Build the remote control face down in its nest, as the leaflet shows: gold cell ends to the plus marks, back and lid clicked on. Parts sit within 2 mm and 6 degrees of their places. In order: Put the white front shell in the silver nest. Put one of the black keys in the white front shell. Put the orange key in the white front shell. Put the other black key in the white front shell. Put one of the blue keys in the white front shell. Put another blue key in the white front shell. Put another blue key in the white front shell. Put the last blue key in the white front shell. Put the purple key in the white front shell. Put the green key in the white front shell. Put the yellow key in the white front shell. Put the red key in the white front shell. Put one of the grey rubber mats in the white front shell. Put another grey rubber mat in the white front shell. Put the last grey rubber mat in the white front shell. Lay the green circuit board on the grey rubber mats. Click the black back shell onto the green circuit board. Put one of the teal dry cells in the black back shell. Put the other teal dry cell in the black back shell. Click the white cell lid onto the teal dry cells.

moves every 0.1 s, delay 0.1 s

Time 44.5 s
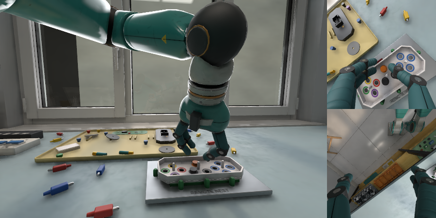C506 R593481243500600500417500556126t500425646i512574647m488574647e626440179 L519524328505586551581526448026t500525647i512482646m488481646e461449341 E534506

L497486549496510501500t500496499
L497491556495511502500
L497496559495512502500
L497498560496512501500
L496500560496512502500
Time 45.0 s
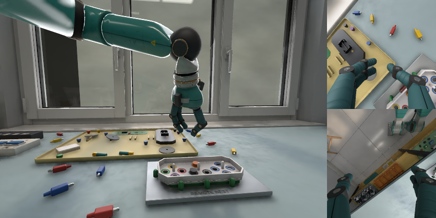C506 R593482244500600500417500556126t500425646i512574647m488574647e626440179 L518521353511590542570523432023t500521646i512481646m488481646e442446340 E534506

L496501560496512502500
L496502560496512502500e500504501
L497502560497511503500e509505503
L497503560497511503500e516509505
L496507558497511503500e520514506
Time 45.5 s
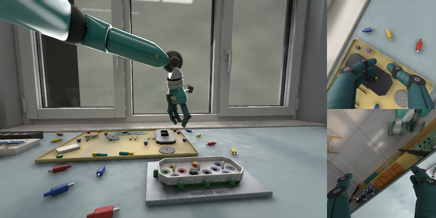C506 R593482243500600500417500556126t500425646i512574647m488574647e626440179 L515522388515594530552518416023t500521646i512481646m488481646e440450340 E534506

L497510554498511503500e525516506
L497514545498510504500
L498516531499507503500
L498517518500504502500
L499510508
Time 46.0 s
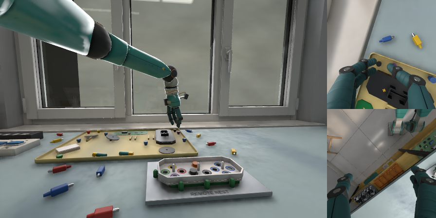C506 R593482244500600500417500556126t500425646i512574647m488574647e626440179 L514528408515596523538516409023t500521646i512481646m488481646e451458343 E534506

L500503502500501500500
hold
hold
L500506501
L500512502501499500500
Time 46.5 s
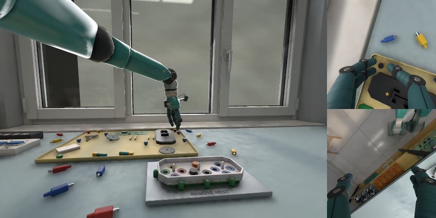C506 R593482244500600500417500556126t500425646i512574647m488574647e626440179 L514530409515596523537516408023t500521646i512481646m488481646e453460343 E534506

L501513501
L501509500
L500504500
hold
hold
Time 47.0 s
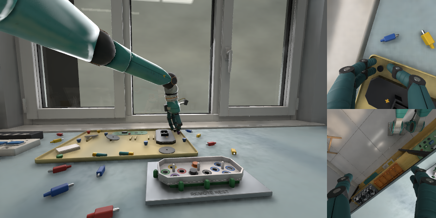C506 R593482243500600500417500556126t500425646i512574647m488574647e626440179 L514534409515596523537516409022t500521646i512481646m488481646e454463343 E534506

Lt500496500i500504500m500503500
Lt500495500m500504500
Lt500495500i500504500
Lt500495500i500504500m500504500
Lt500499500i500501500m500501500
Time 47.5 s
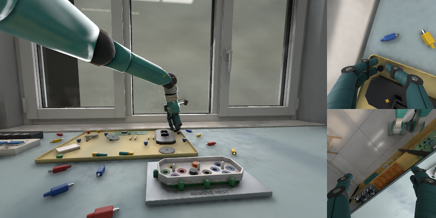C506 R593482244500600500417500556126t500425646i512574647m488574647e626440179 L514535409515596523537516409014t500516646i512485646m488484646e454463343 E534506

Lt500496499i500502500m500502500
Lt500495498i500503499m500503499
hold
Lt500497499
Lm500504499
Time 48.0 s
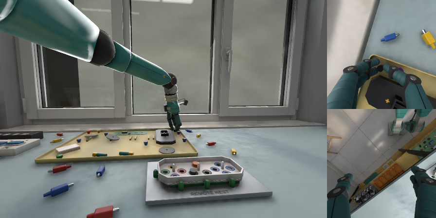C506 R593482244500600500417500556126t500425646i512574647m488574647e626440179 L514535409515596523538516409008t500512645i512489646m488486646e454463343 E534506

Li500501500
hold
hold
L501493500i500501500
L501487500
L500484500
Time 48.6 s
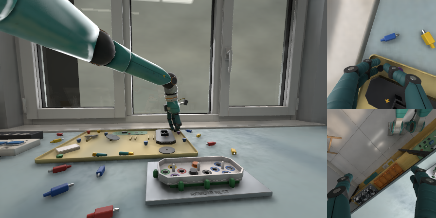C506 R593482244500600500417500556126t500425646i512574647m488574647e626440179 L514534409515596523537516409007t500512645i512490646m488486646e454462343 E534506

L499486500
hold
L500497501
hold
hold
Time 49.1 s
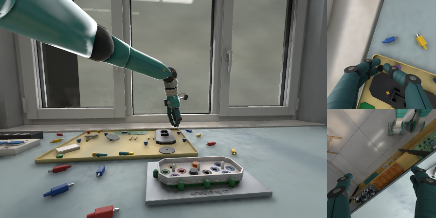C506 R593482244500600500417500556126t500425646i512574647m488574647e626440179 L514528409515596523537516409007t500512645i512490646m488486646e453460343 E534506

L501496489500505500500
L502492477500510500500
L503488464500516500500
L504488454500521500500
L504489446500524500500
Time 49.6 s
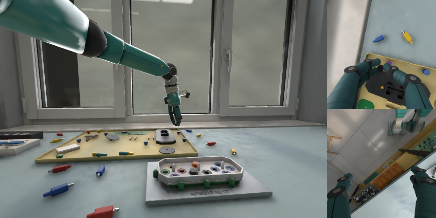C506 R593482243500600500417500556126t500425646i512574647m488574647e626440179 L515525401518596521525517405007t500512645i512490646m488486646e447456342 E534506

L505492441499525500500e476488494
L505495438499526501500e480490494
L505497437499527501500e484493495
L505498437499528500500e488496496
L506499438499527500500e492496497
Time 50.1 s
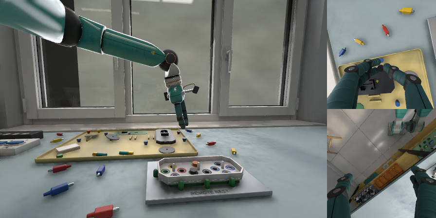C506 R593481244500600500417500556126t500425646i512574647m488574647e626440179 L518521369525596512479517404007t500512645i512490646m488486646e434450339 E534506

L506499438499526500500
L506499439500525500500
L505503438500526500500
L505506440499526500500
L504509448499524500500e513500503
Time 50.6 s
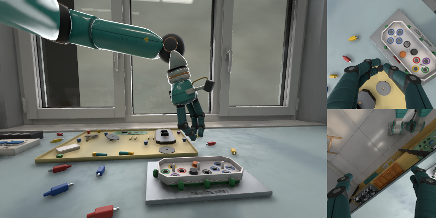C506 R593482244500600500417500556126t500425646i512574647m488574647e626440179 L521521336527596499436518425007t500512645i512490646m488486646e432450338 E534506

L503513459499520500500
L502516475499513500500
L502516488499506499500
L500511495
L500504499500500500500
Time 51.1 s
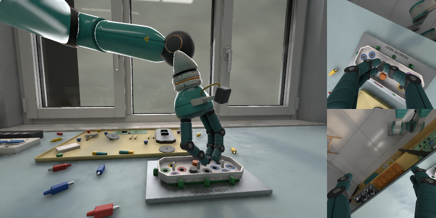C506 R593481244500600500417500556126t500425646i512574647m488574647e626440179 L523528317526596490417518448007t500512645i512490646m488486646e438452340 E534506

hold
hold
L499502500
L499504500
L499505500
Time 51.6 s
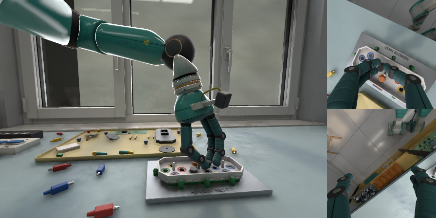C506 R593481244500600500417500556126t500425646i512574647m488574647e626440179 L523529317526596490417517448007t500512645i512490646m488486646e438452340 E534506

L500504501
hold
L500502500t500498500
Lt500499500m500501500
Lt500501500i500499500m500499500
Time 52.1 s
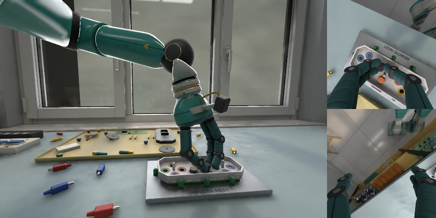C506 R593481244500600500417500556126t500425646i512574647m488574647e626440179 L523531317526596490417517448007t500512645i512490646m488486646e438453341 E534506

Lt500503500i500497500m500498500
Lt500504500i500496500m500497500
Li500497500
hold
Lt500503501m500501500
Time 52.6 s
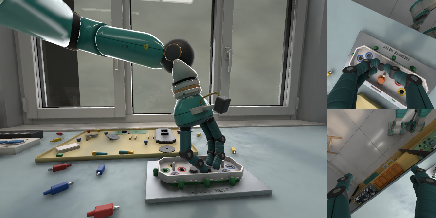C506 R593481244500600500417500556126t500425646i512574647m488574647e626440179 L523531317526596490417517448012t500514644i512487646m488483647e438453341 E534506

hold
Lt500503501
Lt500504501
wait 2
L500496500
L500490500t500503501
L500488500i500498500
L500489500t500500501i500498501
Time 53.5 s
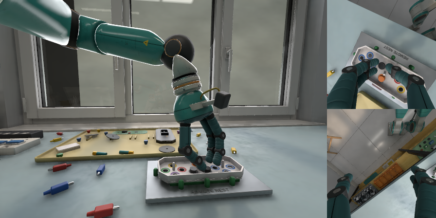C506 R593481244500600500417500556126t500425646i512574647m488574647e626440179 L523528317526596490417517448016t500518645i512487646m488484647e438452340 E534506

L500494500t500499500i500497501
hold
Lt500500499
hold
L499499501t500503500i500497500m500497500
L495493507501499501500
L490488514501498502500m500498500
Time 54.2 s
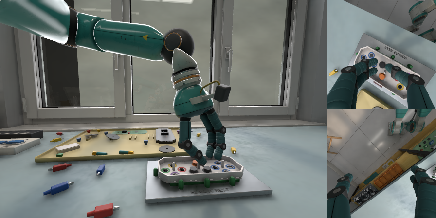C506 R593481244500600500417500556126t500425646i512574647m488574647e626440179 L523526317526596490417517448018t500518645i512483647m488483647e437451340 E534506

L483486524502496503500
L475488533503494505500e477492492
L469493539503493506500e476494491
L466499543503493507500e477497491
L465502545504493507500e479499491
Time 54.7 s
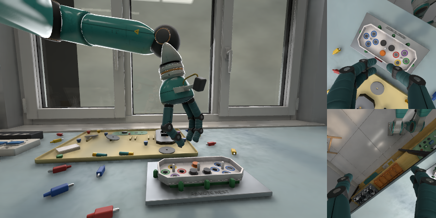C506 R593482243500600500417500556126t500425646i512574647m488574647e626439179 L512521331520598496420514441022t500520645i512481646m488481647e427448336 E534506

L466502546504493507500e482499492
L466503545503493507500e485499493
L466506544503493507500
L470511539503494506500
L475516532502494505500
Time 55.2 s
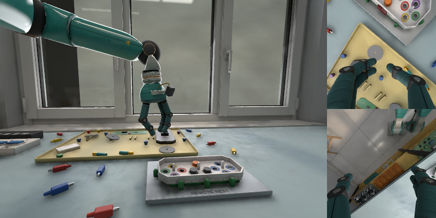C506 R593481244500600500417500556126t500425646i512574647m488574647e626440179 L492522355508600502427508432022t500520645i512481646m488481647e418448332 E534506

L483517522502496504500
L491516512502498503500
L497510505501499501500
hold
hold
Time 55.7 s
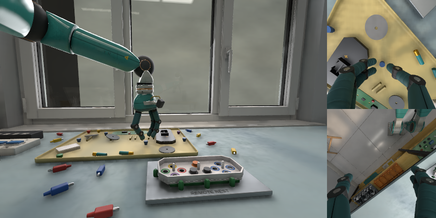C506 R593481244500600500417500556126t500425646i512574647m488574647e626440179 L484530365502600505431505428022t500520645i512481646m488481647e418450333 E534506

hold
hold
L499506498
L498511497
L498512498
L499509499
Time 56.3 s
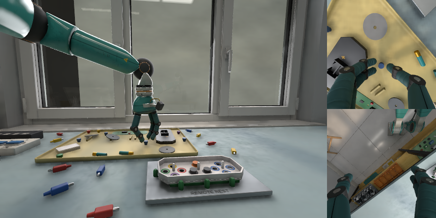C506 R593481244500600500417500556126t500425646i512574647m488574647e626440179 L483533365502600505431505427022t500520645i512481646m488481647e417451333 E534506

hold
L500501500
Lt500496500i500504500m500504500
Li500505500m500505500
Lt500496500m500505500
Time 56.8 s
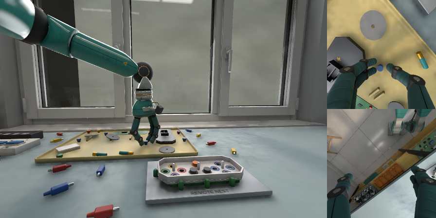C506 R593481244500600500417500556126t500425646i512574647m488574647e626440179 L483534365502600505431505428019t500518645i512482647m488483647e418452333 E534506

Li500502500m500501500
Lt500497499i500502499m500503499
Lt500497500i500503500m500502500
Lt500498499i500502499m500503499
Lt500497499i500502499m500503499
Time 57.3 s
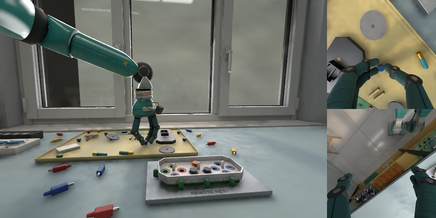C506 R593481244500600500417500556126t500425646i512574647m488574647e626440179 L483534364502600505431505428010t500514645i512487646m488486647e418452333 E534506

Lt500498499
Lt500497499i500502500m500504499
hold
hold
L500494500
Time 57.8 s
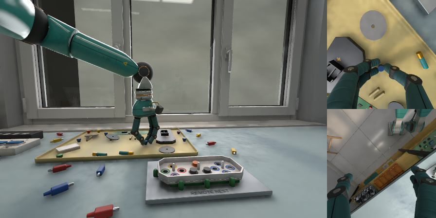C506 R593481244500600500417500556126t500425646i512574647m488574647e626440179 L483534365502600505431505428008t500513645i512489646m488487647e418452333 E534506

L500487500
L500484500
L500486500
L500492500
hold
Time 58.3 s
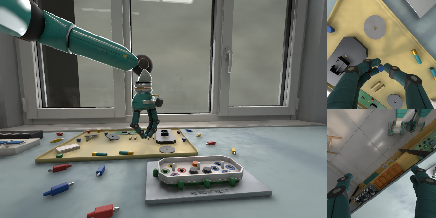C506 R593481244500600500417500556126t500425646i512574647m488574647e626440179 L483528364502600505431505428008t500513645i512490646m488487647e416450332 E534506

hold
hold
L507495493500495500500
L516490485499489500500
L526487477499482500500e518494507
L533487470498476500500e524492509
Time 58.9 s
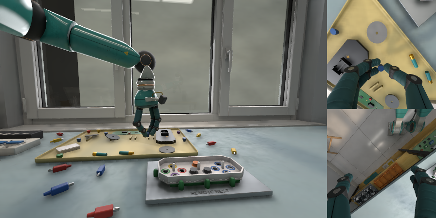C506 R593481243500600500417500556126t500425646i512574647m488574647e626440179 L488525360501600505440505420008t500513645i512490646m488487647e420449333 E534506

L539490463497471500500e530494511
L542495459497468500500e536497512
L544497458497467500500e541496511
L545497459497467499500
L544500459497468499500
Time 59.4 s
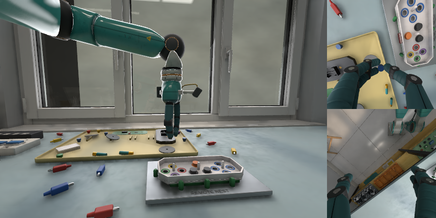C506 R593482244500600500417500556126t500425646i512574647m488574647e626440179 L508521342499600502485502401008t500513645i512490646m488487647e435447338 E534506

L542504459498469499500
L535510466498473498500
L527515474498478498500
L516518485499486499500e520506501
L507517493500493499500e512504500
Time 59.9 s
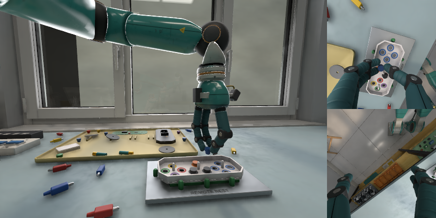C506 R593481244500600500417500556126t500425646i512574647m488574647e626440179 L528525324501600499536498407008t500513645i512490646m488487647e457448341 E534506

L502511498
hold
Lm500505498
hold
hold
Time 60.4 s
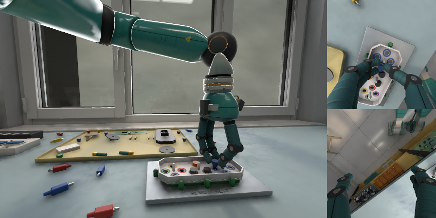C506 R593481244500600500417500556126t500425646i512574647m488574647e626440179 L530530322502600499541498409008t500513645i512490646m488487647e460450341 E534506

L500500499
hold
L499502499
L499503499
L500504500
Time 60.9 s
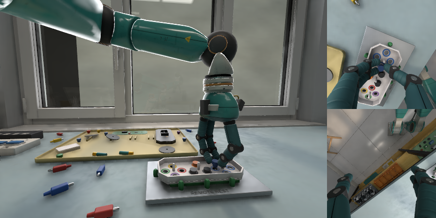C506 R593481244500600500417500556126t500425646i512574647m488574647e626440179 L530530322502600499541498409008t500513645i512490646m488487646e460450341 E534506

L500503500t500498500m500503499
L500502500t500499500m500501500
Lt500501500i500499500m500499500
Lt500502500i500497500m500498500
Lt500503500m500498500
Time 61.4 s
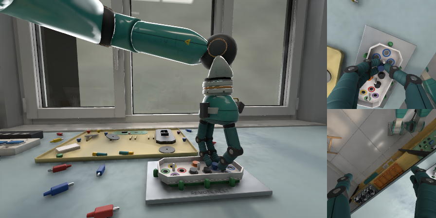C506 R593481244500600500417500556126t500425646i512574647m488574647e626440179 L530531321502600499541498409009t500514645i512490646m488487647e460450342 E534506

hold
Lt500501500i500497501m500498500
Li500497501
Lt500501500i500497501
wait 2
L500490500i500499500
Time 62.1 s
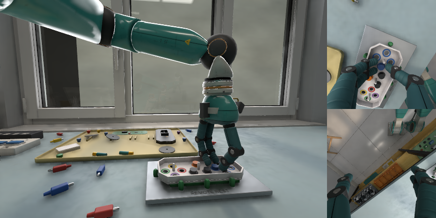C506 R593481244500600500417500556126t500425646i512574647m488574647e626440179 L530531321502600499541498409016t500517645i512484647m488484647e460450342 E534506

L500481502500501500500
L498476513503505498500
L495478526507509495500
L492484540509513492500
L490492549510516490500
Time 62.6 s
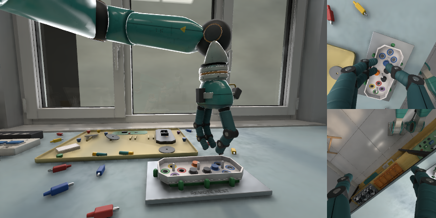C506 R593481244500600500417500556126t500425646i512574647m488574647e626440179 L529522327506600504535501406017t500518645i512484647m488484647e454447341 E534506

L489498554511518488500e459502496
L489501555511518487500
L489503555510518487500
L489506553509517487500
L490511547508515488500
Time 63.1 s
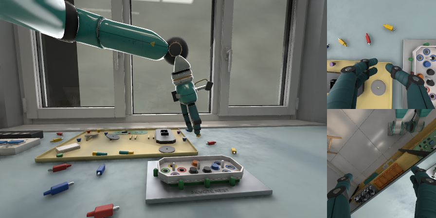C506 R593481244500600500417500556126t500425646i512574647m488574647e626440179 L523521355530594516506515401017t500518645i512484647m488484647e434449339 E534506

L492516540506513490500
L494518527505509492500
L496516515503505495500
L498510506501503498500
hold
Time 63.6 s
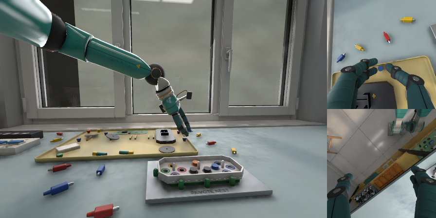C506 R593481244500600500417500556126t500425646i512574647m488574647e626440179 L520528373548586517489525404017t500518645i512484647m488484647e425455337 E534506

hold
hold
hold
L501506501
L501512502501499500500
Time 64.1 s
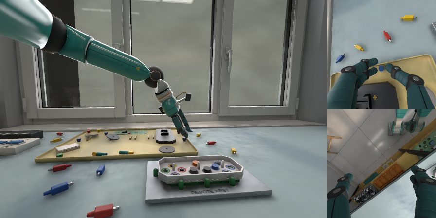C506 R593481244500600500417500556126t500425646i512574647m488574647e626440179 L520529374549586516488525404017t500518645i512484647m488484647e426455337 E534506

L500513502
L499509501
L499505500
L500502500
hold
